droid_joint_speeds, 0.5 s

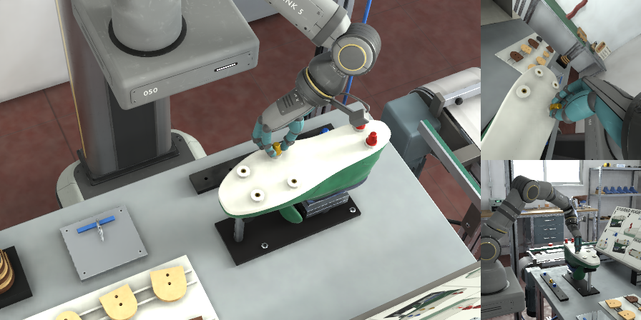R joints 3 31 33 87 -43 94 140, 466 61 200, 1 0 -100, -21 -98 0, 10, tips 12 27 105, 21 48 106, 5 51 106. Torso joints 570. Base. Camera 1104 -370 1223, -51 29 -81, 44 90 5

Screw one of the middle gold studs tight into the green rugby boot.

[0.51, -0.73, 0.29, 0.93, -0.28, -1.34, -1.37, 0.69, 0.001, -0.012, 0.000, 0.000, 0.022, -0.001, 0.000, 0.013, -0.001, 0.001, 0.000, 0.000, 0.000]
